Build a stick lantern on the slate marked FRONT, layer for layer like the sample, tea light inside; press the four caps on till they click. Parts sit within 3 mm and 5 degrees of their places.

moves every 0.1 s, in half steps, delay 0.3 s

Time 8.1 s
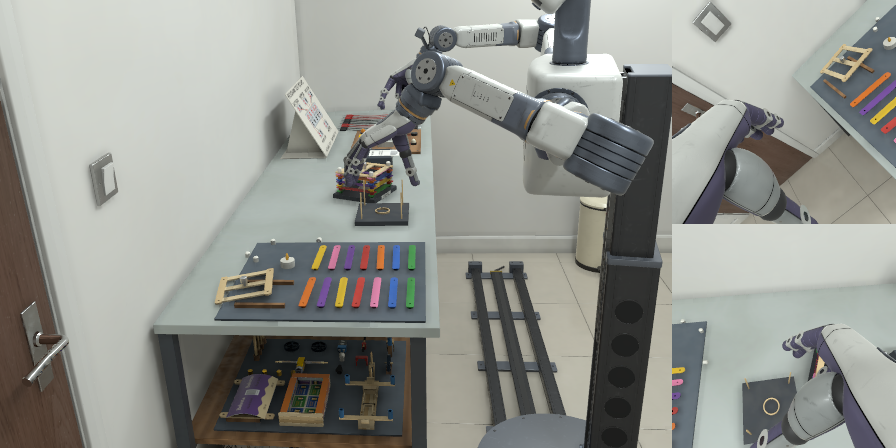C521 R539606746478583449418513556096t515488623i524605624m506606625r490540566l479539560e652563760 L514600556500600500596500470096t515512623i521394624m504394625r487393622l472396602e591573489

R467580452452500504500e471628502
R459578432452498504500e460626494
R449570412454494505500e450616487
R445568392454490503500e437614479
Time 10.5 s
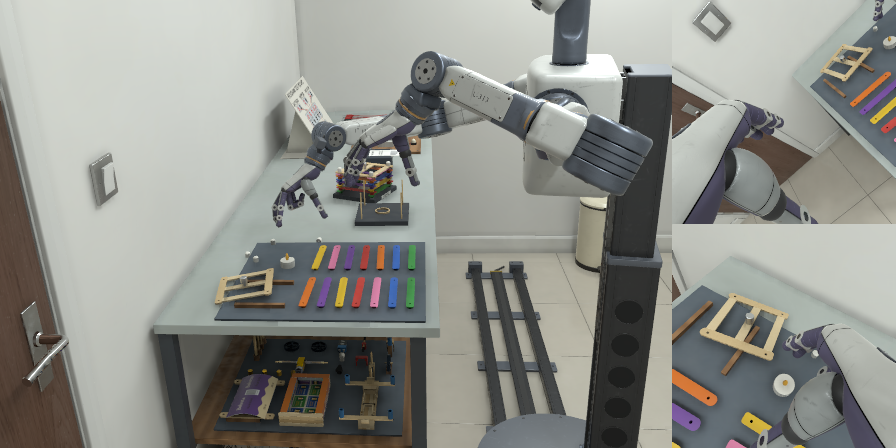C521 R466655657511594467401511500096t515488623i524605624m506606625r490540566l479539560e559610715 L514600556500600500596500470096t515512623i521394624m504394625r487393622l472396602e591573489

R474472505527498510500e483466472
R481476502519498508500e491470484
R487482501513498507500
hold
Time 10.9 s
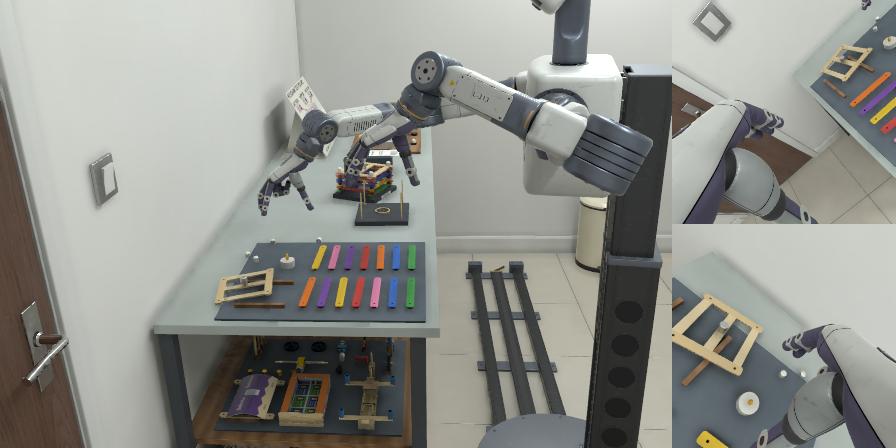C521 R458648659503600492400503498096t515488623i524605624m506606625r490540566l479539560e553601706 L514600556500600500596500470096t515512623i521394624m504394625r487393622l472396602e591573489

hold
hold
R500516500t500511501i500485501m500488500
R500536500
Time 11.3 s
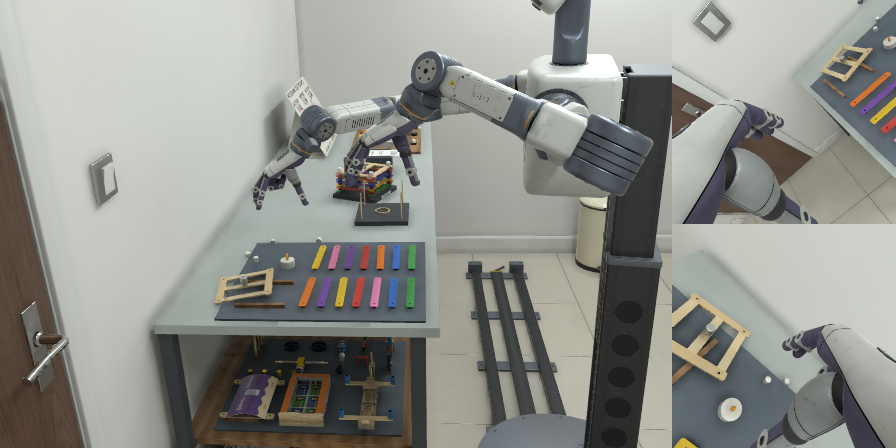C521 R455645660500600500400500497096t515488623i524605624m506606625r490540566l479539560e551597703 L514600556500600500596500470096t515512623i521394624m504394625r487393622l472396602e591574489

R500568500502500500500t500513501i500487500m500488500
R500592500502500502500t500512500i500490500m500488500
R500608498502500502500t500513500i500495500m500488500
R500604500501500504500t500510500i500495500m500490500
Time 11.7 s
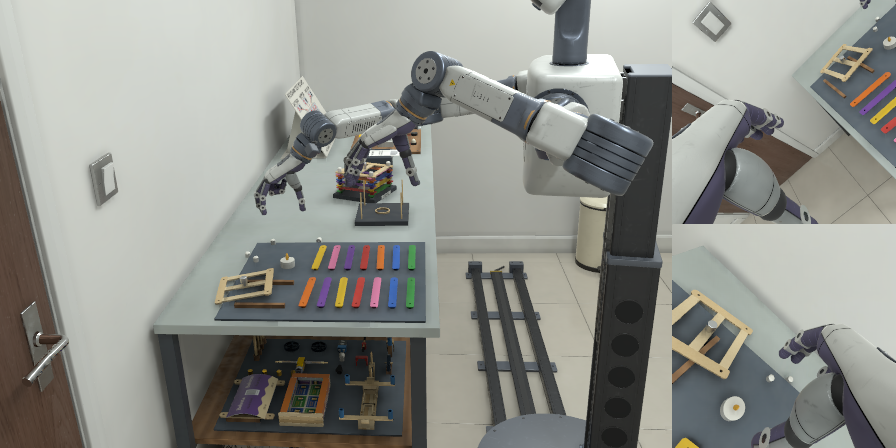C521 R455650660500600500400500497081t515498624i524591626m506596625r490540566l479539560e551599703 L514600556500600500596500470096t515512623i521394624m504394625r487393622l472396602e591574489

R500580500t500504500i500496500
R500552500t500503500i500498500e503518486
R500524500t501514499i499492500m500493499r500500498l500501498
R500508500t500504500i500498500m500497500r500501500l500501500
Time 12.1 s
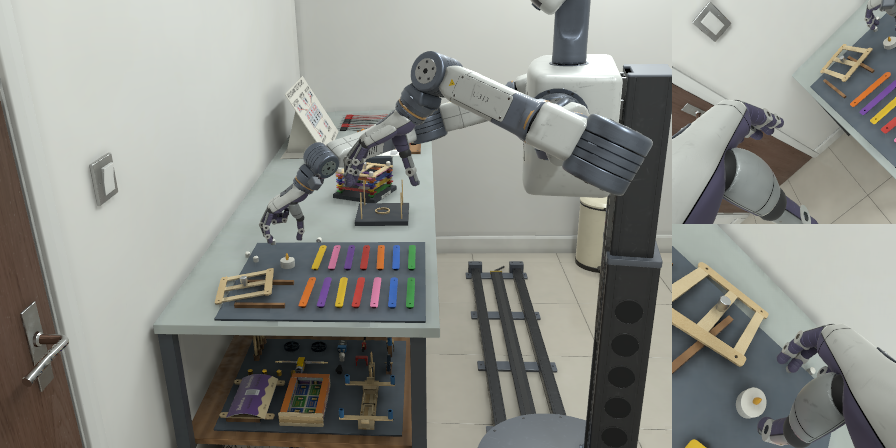C521 R455671660498600501400498497058t515511624i524584625m506583625r490540566l479539560e553609699 L514600556500600500596500470096t515512623i521394624m504394625r487393622l472396602e591574489

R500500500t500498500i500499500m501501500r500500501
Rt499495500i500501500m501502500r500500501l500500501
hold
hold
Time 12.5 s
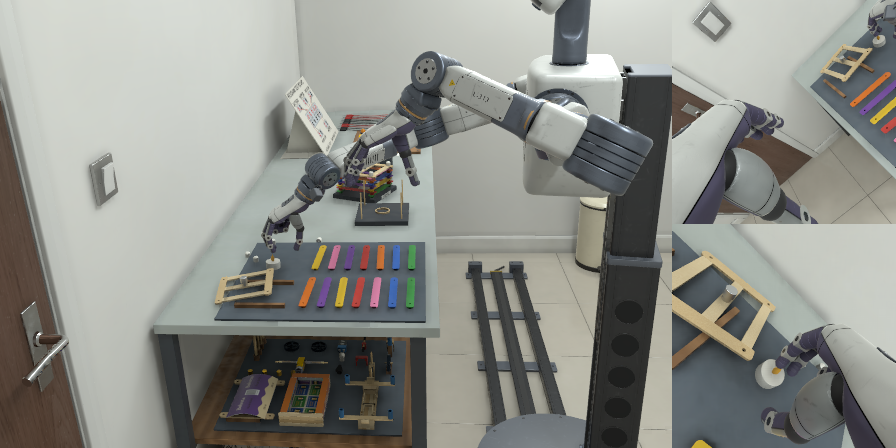C521 R455675660497600501400497497045t516519624i523579626m506578625r490540565l479539559e553611697 L514600556500600500596500470096t515512623i521394624m504394625r487393622l472396602e591573489

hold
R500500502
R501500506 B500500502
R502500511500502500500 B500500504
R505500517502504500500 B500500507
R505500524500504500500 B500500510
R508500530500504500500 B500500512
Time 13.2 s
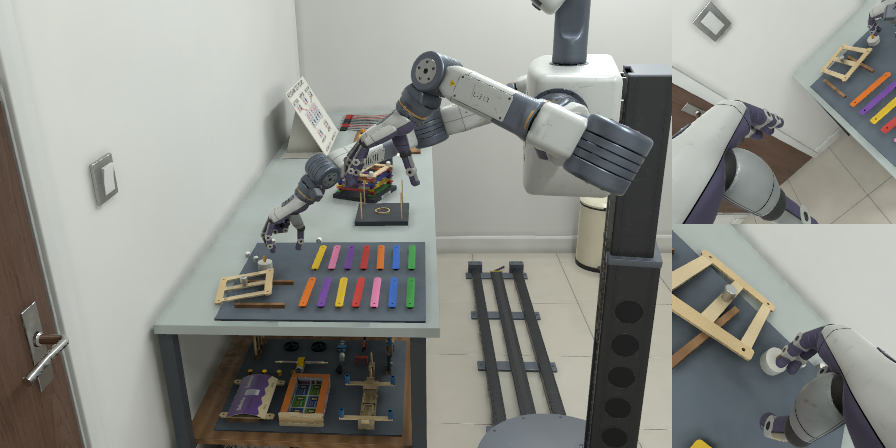C521 R455675660497600501400497496051t515514624i523580626m507580625r490540566l478539560e553611698 L514600556500600500596500471096t515512623i521394624m504394625r487393622l472396602e591573489

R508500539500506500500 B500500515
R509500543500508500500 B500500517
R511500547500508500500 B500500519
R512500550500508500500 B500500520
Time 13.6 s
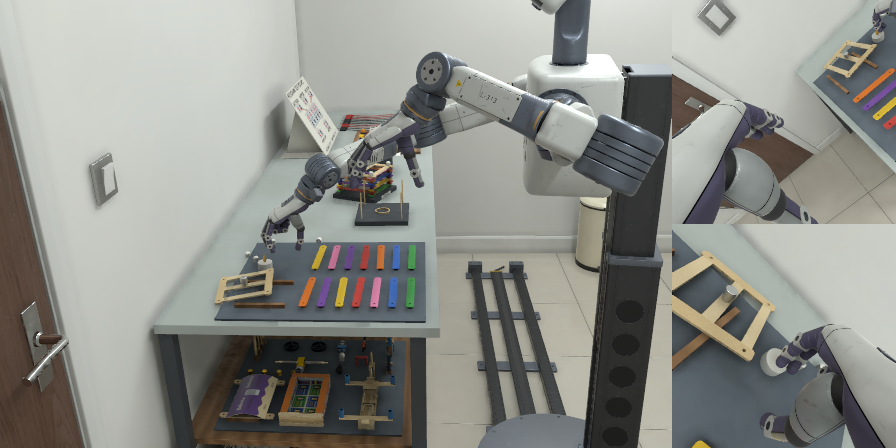C521 R455675660497600502400497496051t515514624i523580626m507580625r490540566l478539560e552612700 L516600553500600500596500473096t515512623i521394624m504394625r487393622l472396602e595573487

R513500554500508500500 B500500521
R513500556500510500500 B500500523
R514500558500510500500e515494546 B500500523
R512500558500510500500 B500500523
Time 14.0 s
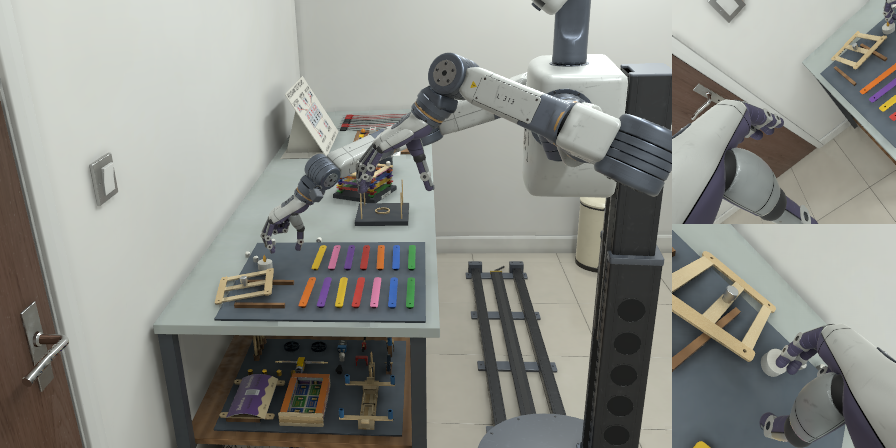C521 R455675659497600502400497496051t515514624i523580626m507580625r490540566l478539560e550612703 L520600546500600500598500479096t515512623i521394624m504394625r487393622l472396602e602573486

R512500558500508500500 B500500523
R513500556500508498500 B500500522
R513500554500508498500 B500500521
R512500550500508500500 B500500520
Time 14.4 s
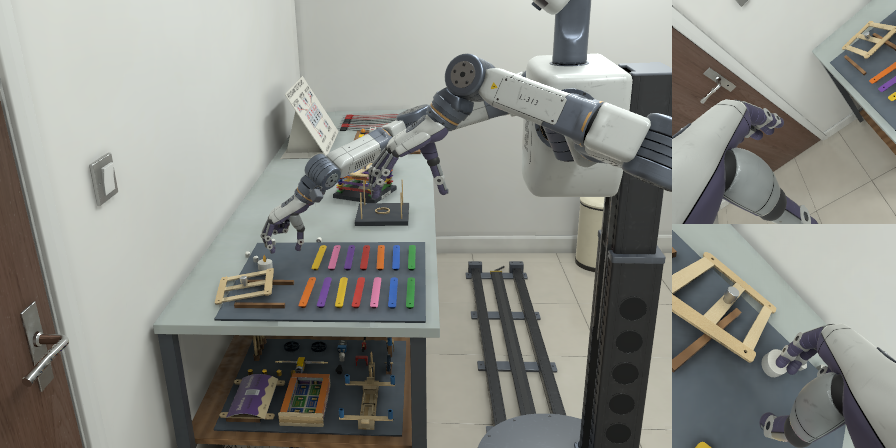C521 R455675659497600502400497496051t515514624i523580626m507580625r490540566l478539560e547612707 L526600539500600500599500485096t515512623i521394624m504394625r487393622l472396602e612573484

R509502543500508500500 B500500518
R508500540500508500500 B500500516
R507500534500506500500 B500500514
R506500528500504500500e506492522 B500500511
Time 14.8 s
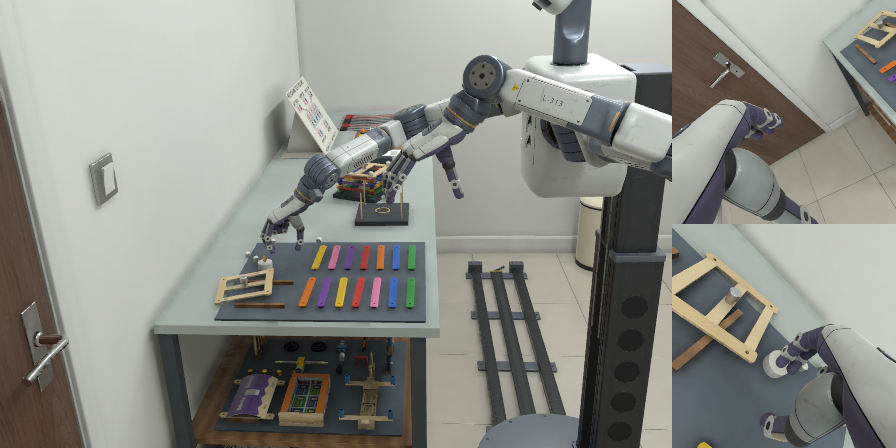C521 R455675658497600502400497495051t515514624i523580626m507580625r490540566l478539560e545612709 L531600532500600500600500492096t515512623i521394624m504394625r487393622l472396602e621573483

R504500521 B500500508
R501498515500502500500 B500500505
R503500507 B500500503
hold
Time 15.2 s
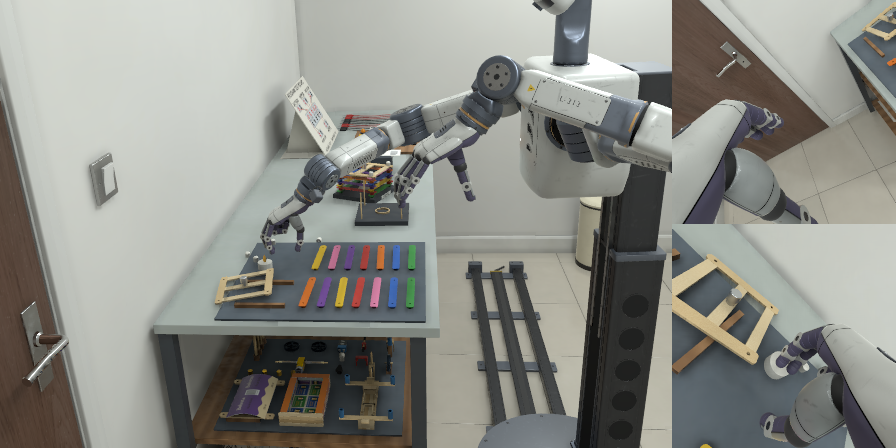C521 R455676658497600502400497496051t515514624i523580626m507580625r490540566l478539560e543612711 L535600528500600500600500496096t515512623i521394624m504394625r487393622l472396602e627573482

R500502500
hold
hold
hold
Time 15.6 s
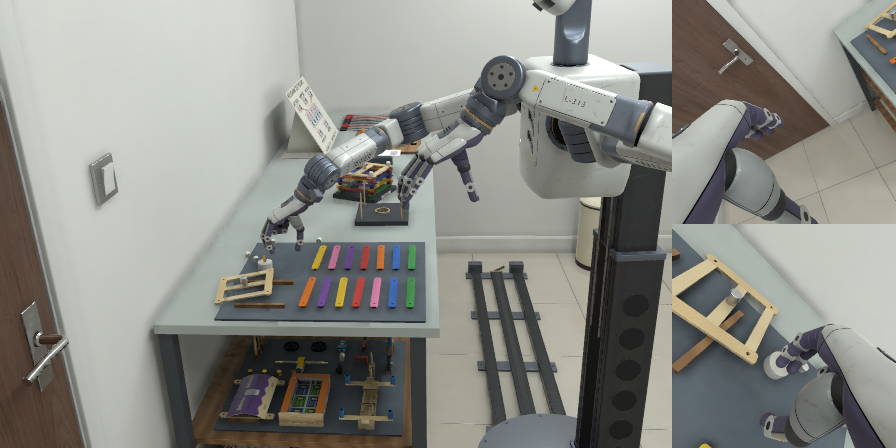C521 R455675658497600502400497496051t515514624i523580626m507580625r490540566l478539560e543611712 L536600527500600500600500497096t515512623i521394624m504394625r487393622l472396602e628573482

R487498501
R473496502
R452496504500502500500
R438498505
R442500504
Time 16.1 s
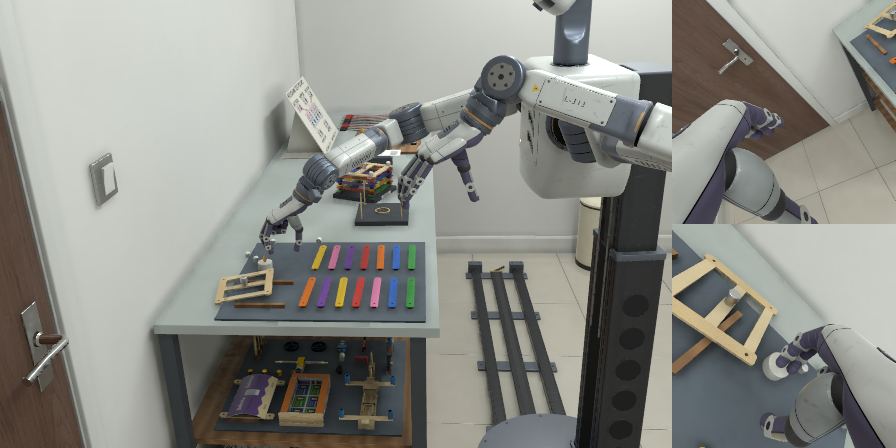C521 R453675658497600502400497496051t515514624i523580626m507580625r490540566l478539560e543611711 L536600527500600500600500497096t515512623i521394624m504394625r487393622l472396602e628573482

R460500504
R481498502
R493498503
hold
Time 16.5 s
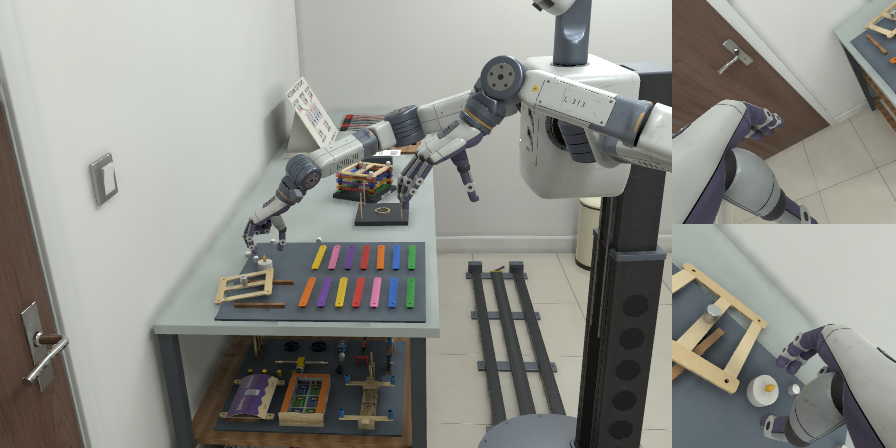C521 R443675659498600502400498496051t515514624i523580626m507580625r490540566l478539560e539611701 L536600527500600500600500497096t515512623i521394624m504394625r487393622l472396602e628573482

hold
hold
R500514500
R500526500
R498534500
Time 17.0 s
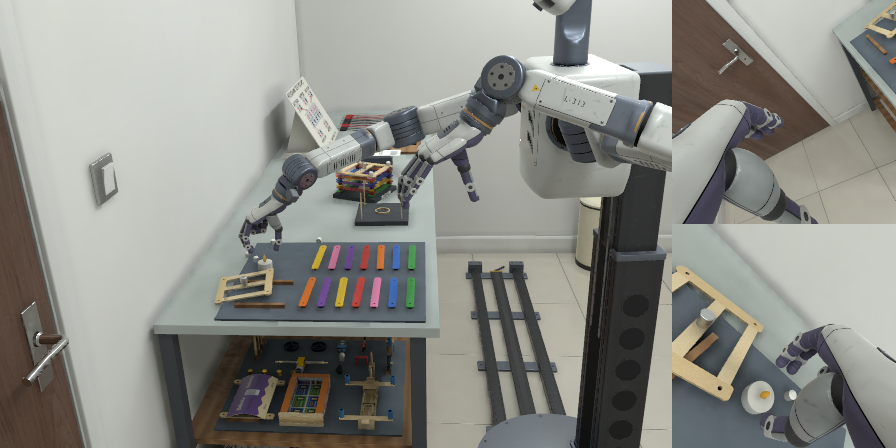C521 R441675659497600502400497496051t515514624i523580626m507580625r490540566l478539560e538611699 L536600527500600500600500497096t515512623i521394624m504394625r487393622l472396602e628573482

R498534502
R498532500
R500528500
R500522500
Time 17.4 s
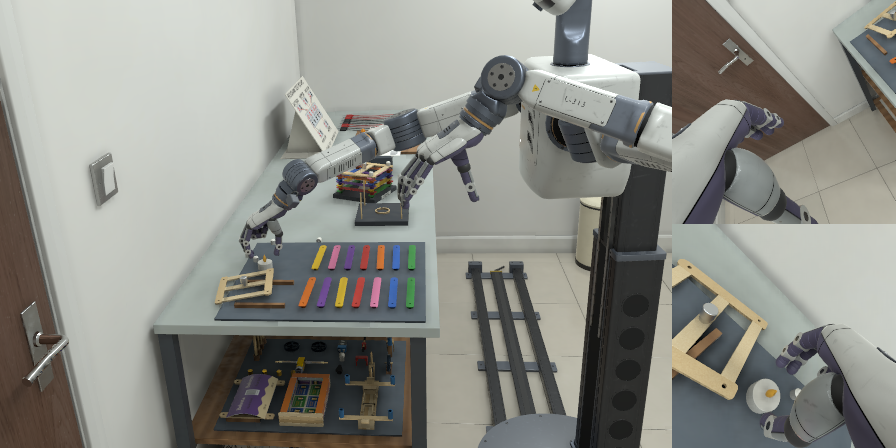C521 R441679659497600502400497496051t515514624i523580626m507580625r490540566l478539560e538613697 L536600527500600500600500497096t515512623i521394624m504394625r487393622l472396602e628573482

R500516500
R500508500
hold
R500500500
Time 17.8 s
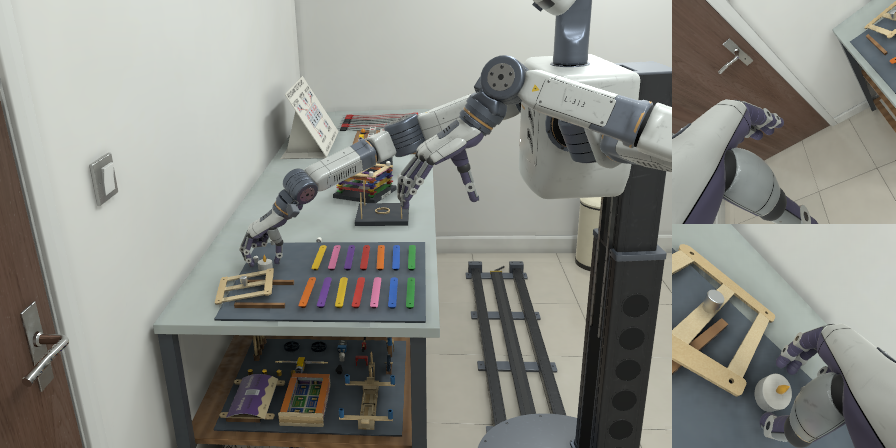C521 R441685659497600502400497496051t515514624i523580626m507580625r490540566l478539560e539615694 L536600527500600500600500497096t515512623i521394624m504394625r487393622l472396602e628573482

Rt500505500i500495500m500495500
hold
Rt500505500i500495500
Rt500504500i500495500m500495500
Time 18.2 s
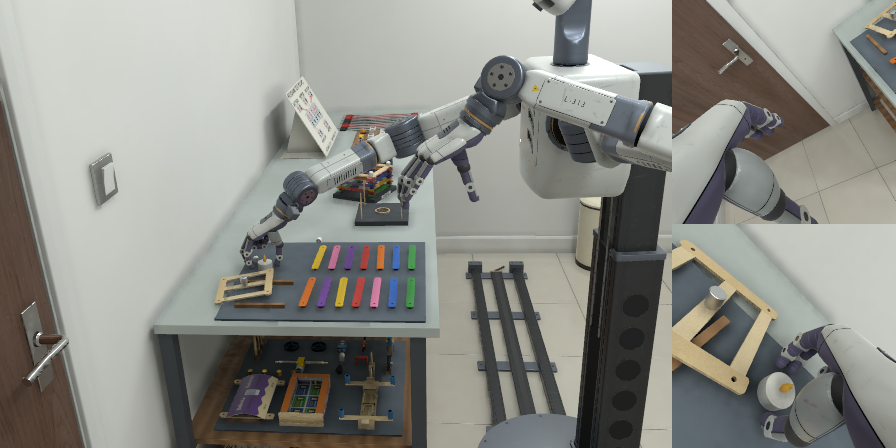C521 R441686659497600502400497496051t515514624i523580626m507580625r490540566l478539560e539616693 L536600527500600500600500497096t515512623i521394624m504394625r487393622l472396602e628573482

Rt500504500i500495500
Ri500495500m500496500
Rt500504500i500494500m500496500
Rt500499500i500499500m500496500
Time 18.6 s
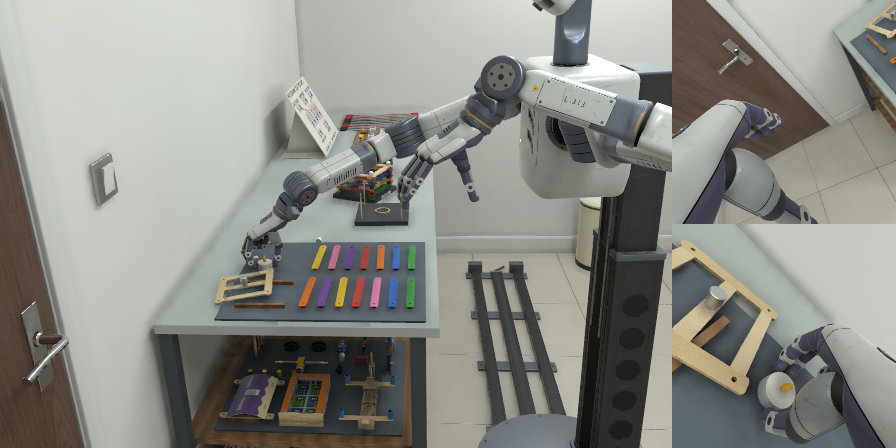C521 R441686659497600502400497496038t515520624i523573626m507574625r490540566l478539560e539616693 L536600527500600500600500497096t515512623i521394624m504394625r487393622l472396602e628573482

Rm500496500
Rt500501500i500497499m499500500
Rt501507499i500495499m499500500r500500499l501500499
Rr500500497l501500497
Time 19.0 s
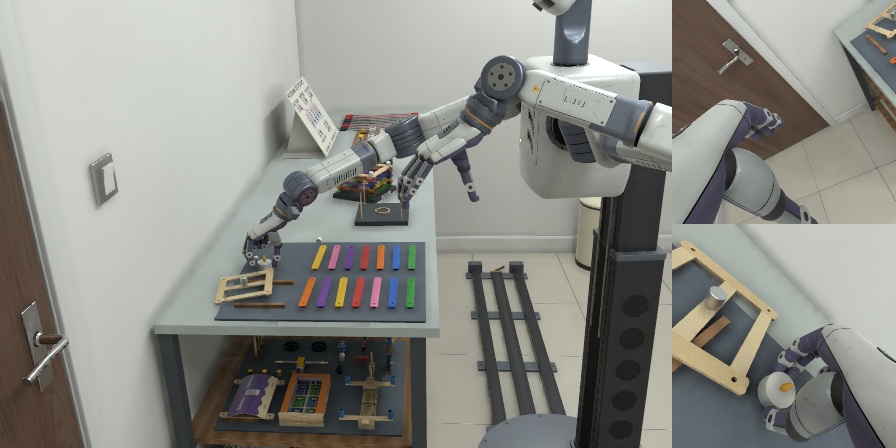C521 R441686659497600502400497496034t515521624i524570626m507569625r490540566l478539560e539616693 L536600527500600500600500497096t515512623i521394624m504394625r487393622l472396602e628573482

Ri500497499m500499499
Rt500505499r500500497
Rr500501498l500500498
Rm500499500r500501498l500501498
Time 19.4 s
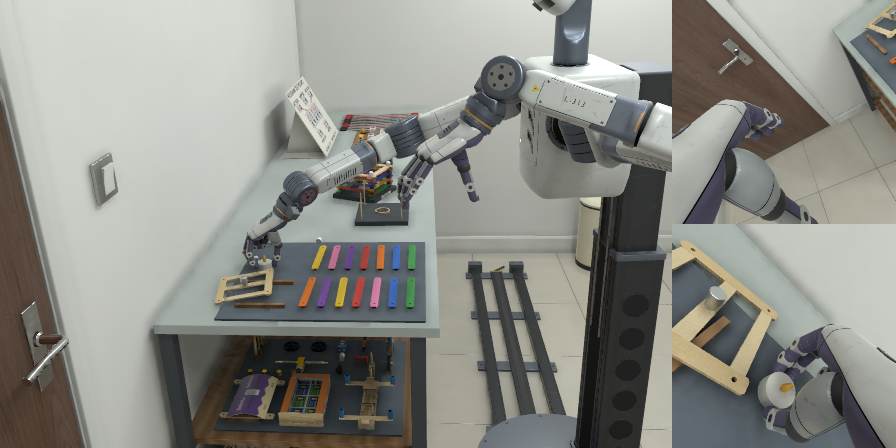C521 R441686659497600502400497496033t515522624i524569625m506569625r490540564l479539558e539616693 L536600527500600500600500497096t515512623i521394624m504394625r487393622l472396602e628573482

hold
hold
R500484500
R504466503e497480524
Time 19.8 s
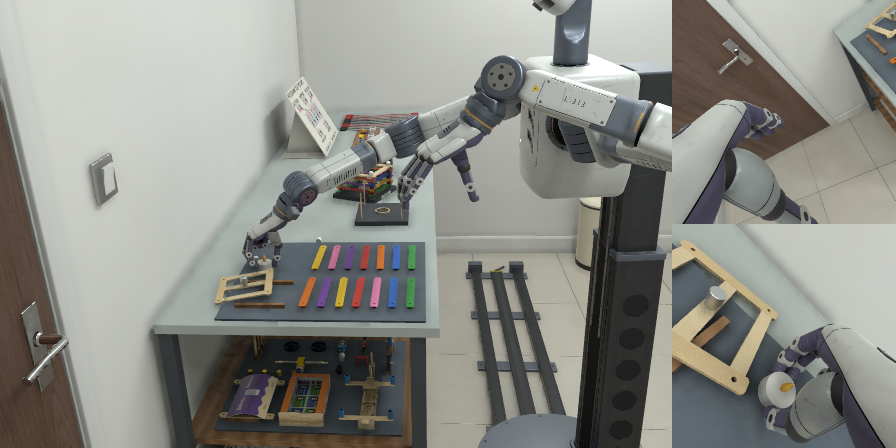C521 R441686659497600502400497496033t514522624i524569625m506569625r490541561l479540555e539616693 L536600527500600500600500497096t515512623i521394624m504394625r487393622l472396602e628573482

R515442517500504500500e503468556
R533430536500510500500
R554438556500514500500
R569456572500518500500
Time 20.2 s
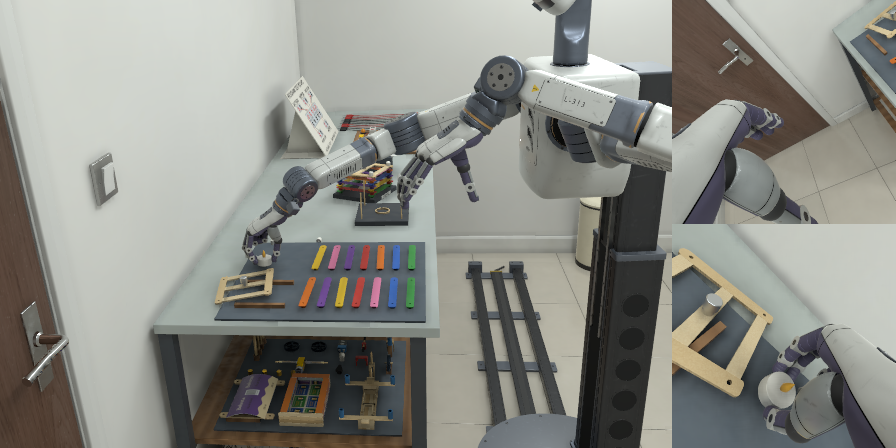C521 R441682660497600502400497497032t514522624i524569625m506569625r490541561l479540555e538614695 L536600527500600500600500497096t515512623i521394624m504394625r487393622l472396602e628573482

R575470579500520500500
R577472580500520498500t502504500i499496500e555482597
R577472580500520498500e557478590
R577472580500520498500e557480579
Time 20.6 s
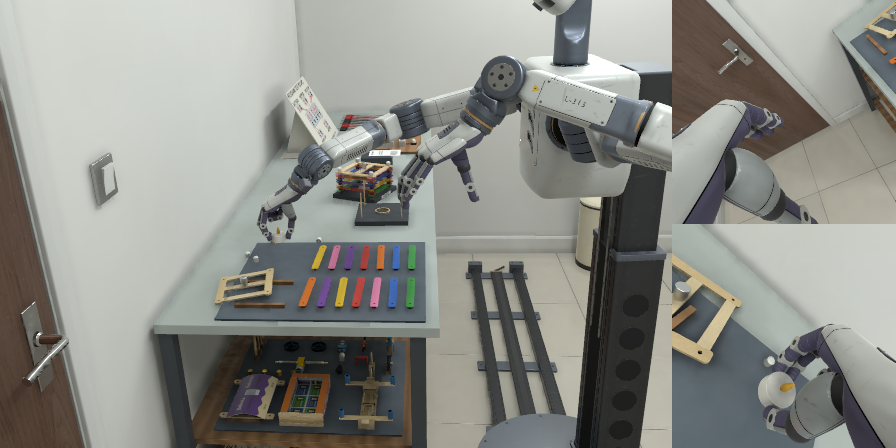C521 R452670671497600502400496507032t514522624i524569625m506569625r490541561l479540555e543609714 L536600527500600500600500497096t515512623i521394624m504394625r487393622l472396602e628573482

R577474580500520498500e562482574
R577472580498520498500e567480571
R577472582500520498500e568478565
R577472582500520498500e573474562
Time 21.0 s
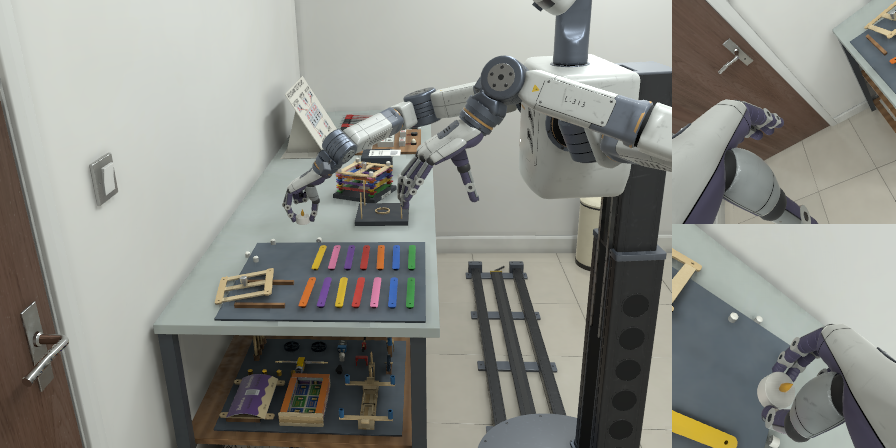C521 R468664687497600503402496521033t516521625i524569626m506569625r490541561l479540555e555605733 L536600527500600500600500497096t515512623i521394624m504394625r487393622l472396602e628573482

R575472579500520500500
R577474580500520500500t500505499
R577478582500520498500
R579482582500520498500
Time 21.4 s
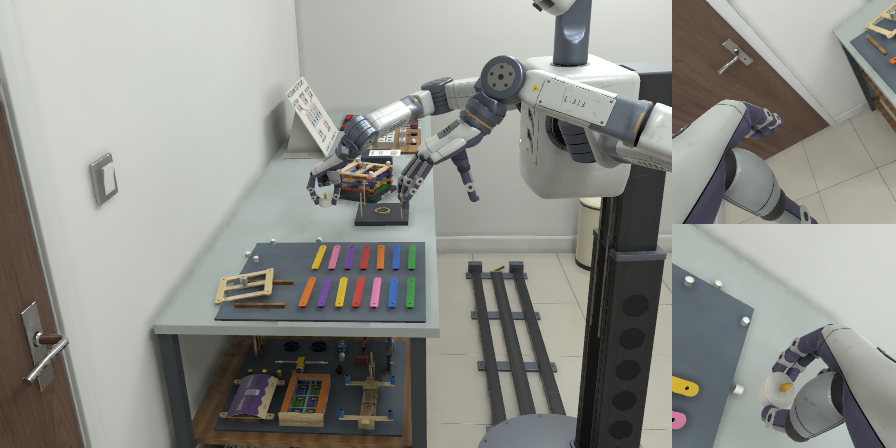C521 R484659704498600503406497535033t516521625i524569626m506569625r490541561l479540555e569601747 L536600527500600500600500497096t515512623i521394624m504394625r487393622l472396602e628573482

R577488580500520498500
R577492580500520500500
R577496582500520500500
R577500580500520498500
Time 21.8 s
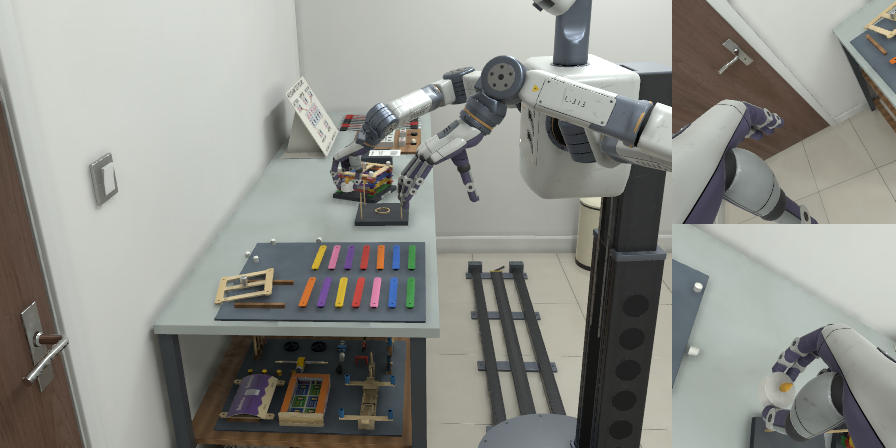C521 R500654720498600503412497548033t515522624i524569626m506569625r490541561l479540555e586596757 L536600527500600500600500497096t515512623i521394624m504394625r487393622l472396602e628573482

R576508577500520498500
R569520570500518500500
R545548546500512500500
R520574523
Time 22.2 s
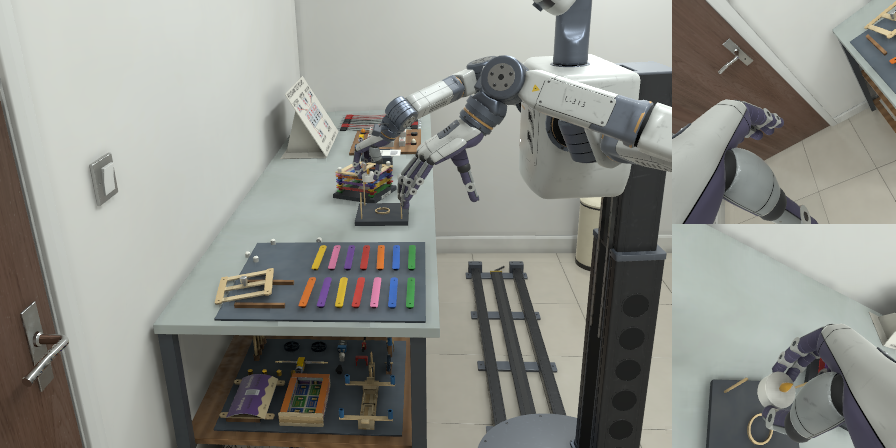C521 R516654737499600504420497560033t515522624i524569626m506569625r490541561l479540555e605590762 L536600527500600500600500497096t515512623i521394624m504394625r487393622l472396602e628573482

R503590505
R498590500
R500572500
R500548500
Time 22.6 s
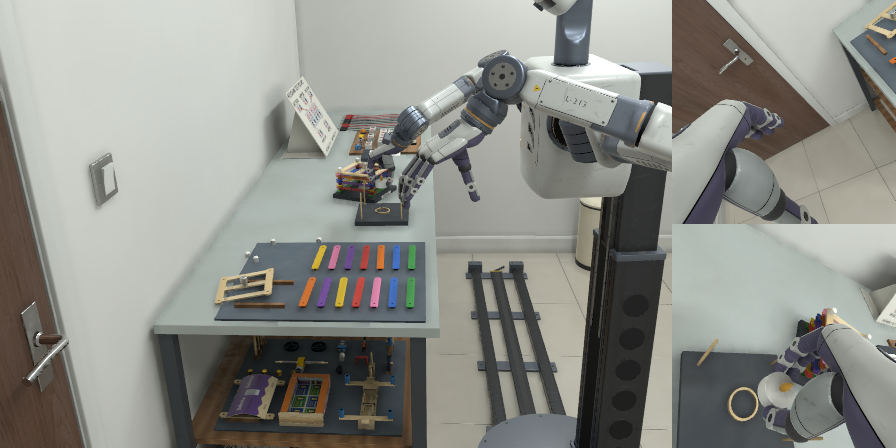C521 R524665745499600504425497566033t515522624i524569626m506569625r490541561l479540555e614587763 L536600527500600500600500497096t515512623i521394624m504394625r487393622l472396602e628573482

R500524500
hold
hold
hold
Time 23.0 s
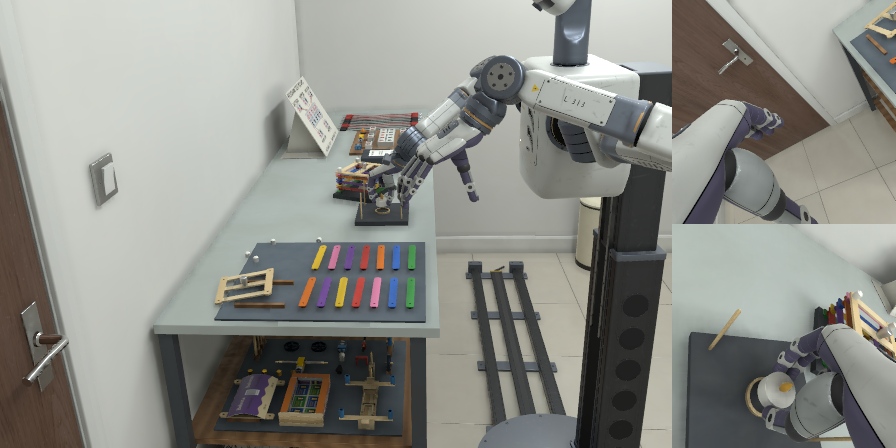C521 R524678745499600504424497565033t515522624i524569626m506569625r490541561l479540555e609592762 L536600527500600500600500497096t515512623i521394624m504394625r487393622l472396602e628573482

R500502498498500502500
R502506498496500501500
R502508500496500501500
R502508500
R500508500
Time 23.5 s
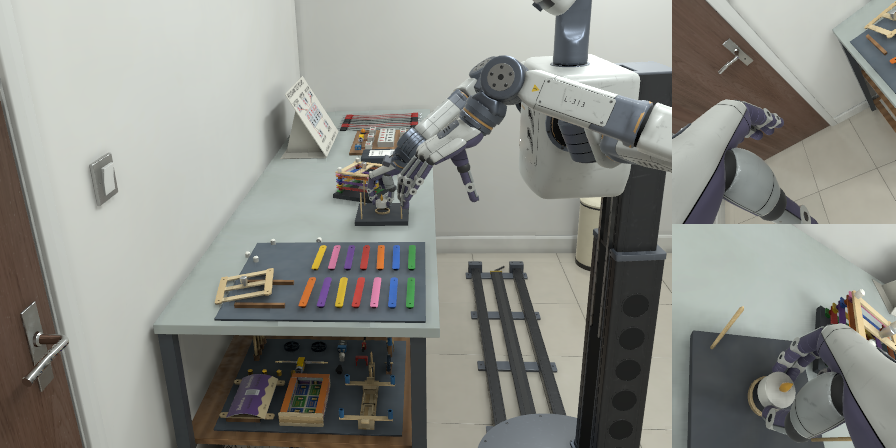C521 R524679745499600503424497565033t515522624i524569626m506569625r490541561l479540555e608592762 L536600527500600500600500497096t515512623i521394624m504394625r487393622l472396602e628573482

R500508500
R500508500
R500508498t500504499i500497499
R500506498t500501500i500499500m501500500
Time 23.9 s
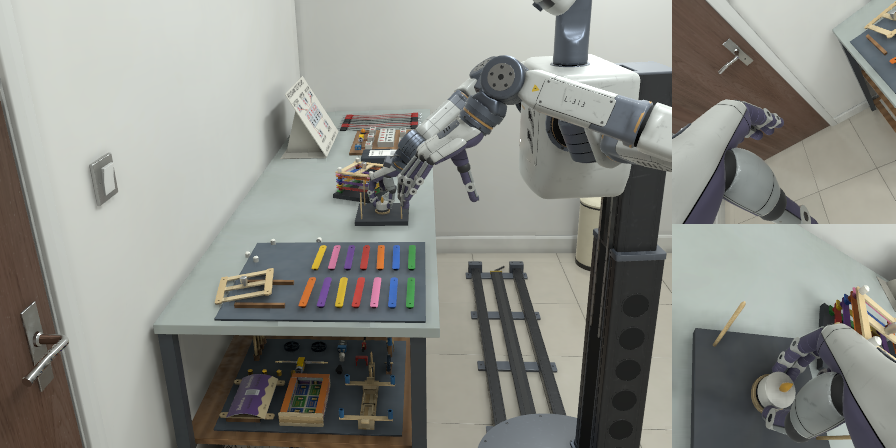C521 R524680745498600501424498565033t515522624i524569626m506569625r490541561l479540555e609592762 L536600527500600500600500497096t515512623i521394624m504394625r487393622l472396602e628573482

Rt500499500i500501500m500501500
Rt500497500i500504500m500504500
Rt500495500i500505500m499505500
Rt500493500i500509500m500507500r500500502l500500502
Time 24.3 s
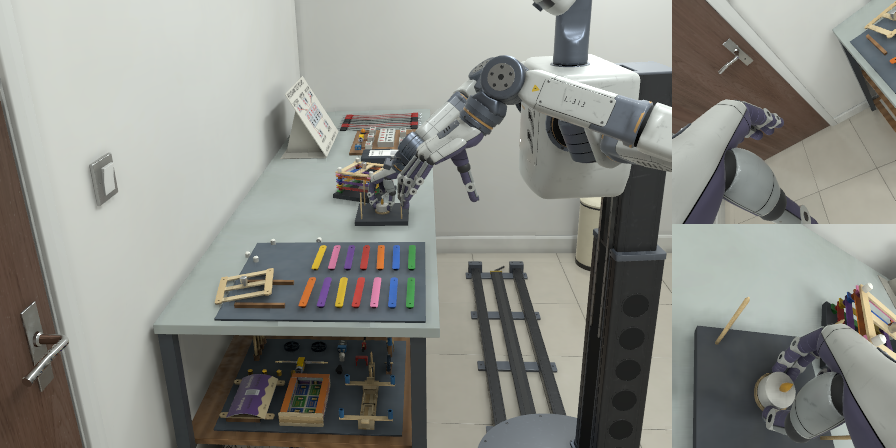C521 R524682744498600501425498566033t515521624i524569626m506569625r490541561l479540555e608593762 L536600527500600500600500497096t515512623i521394624m504394625r487393622l472396602e628573482

Rt500497500i500506500
hold
Rr500500502l500500502
Rm500501500
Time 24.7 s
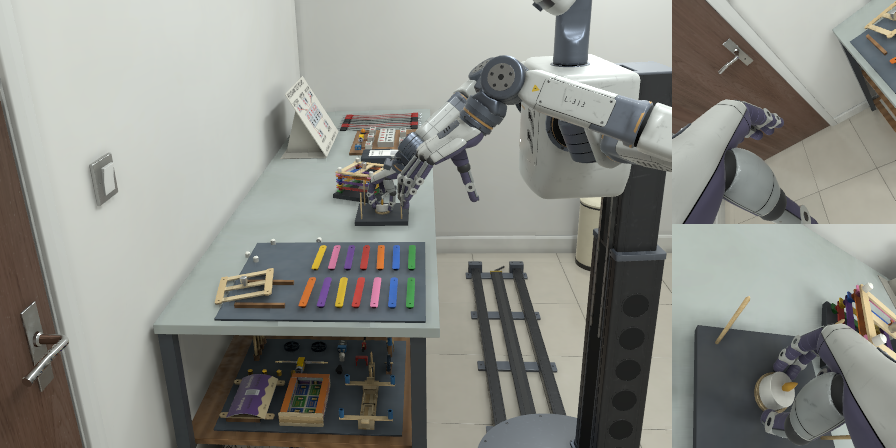C521 R524682744498600501424498566043t515517624i524574626m506574625r490541561l479540555e608593762 L536600527500600500600500497096t515512623i521394624m504394625r487393622l472396602e628573482

Rr500500502
Rl500499501
Rr500499501
Rr500499501
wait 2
R500486500t500501500i500499499m500499500
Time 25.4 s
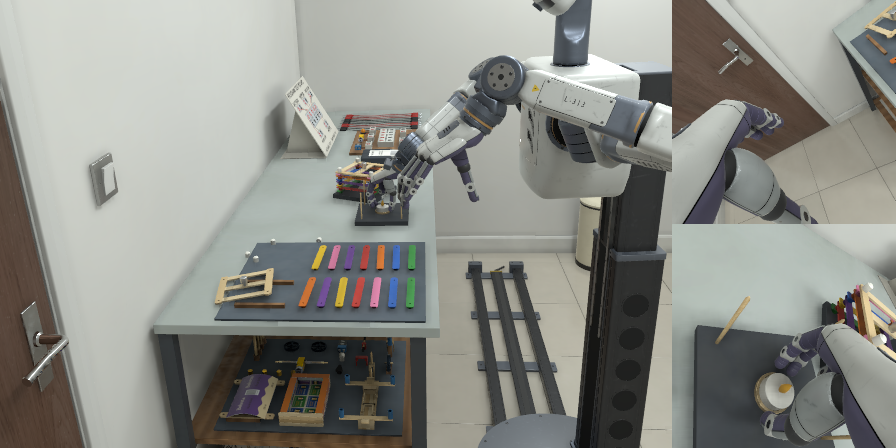C521 R524682744498600501424498566048t515516624i524578626m506578625r490540566l478539559e608593762 L536600527500600500600500497096t515512623i521394624m504394625r487393622l472396602e628573482

R500466500m500500501
R500436500t500505500i500497500m500498500r500500499
R500412500i500496500m500496500r499500500
R500396498i500499500m500498499l501500500
R502396492t500504500i500496500m500496500r500500501
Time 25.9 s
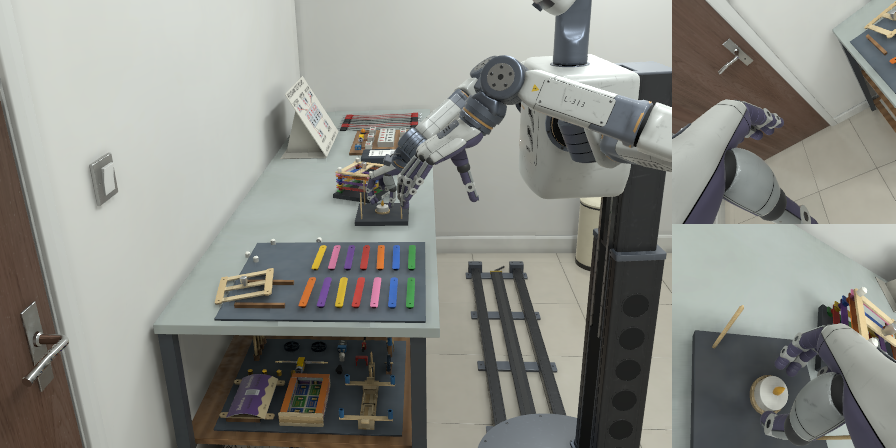C521 R524677744498600501425498566046t515516624i524577625m506578626r490540566l478539559e609592762 L536600527500600500600500497096t515512623i521394624m504394625r487393622l472396602e628573482

R504400472500494500500i500499500m500499500r500501500
R509410449500488498500t500503500i500498500m500498500r500501498l500500498
R511424427498482498500t500501500r500501500l500500501
R513436417498480498500t500503500i500498500m500498500r500500499l500500499
